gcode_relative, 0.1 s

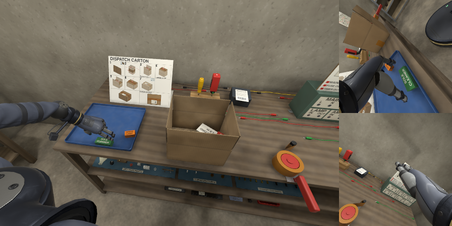R 548 -428 426, 52 11 -85, 83 18 53, 30, tips 56 104 74, 27 144 97, 4 153 102, -18 145 97, -40 123 85. L 396 523 81, 23 12 -96, -24 97 7, 96, tips 15 11 123, 24 -105 124, 6 -106 126, -10 -40 66, -21 -39 59. Base. Head 23 46. Camera 124 32 694, 64 28 -71, 40 -92 0

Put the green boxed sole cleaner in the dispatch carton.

T2 G91 G1 X-0.2 Y-0.4 Z-11.8
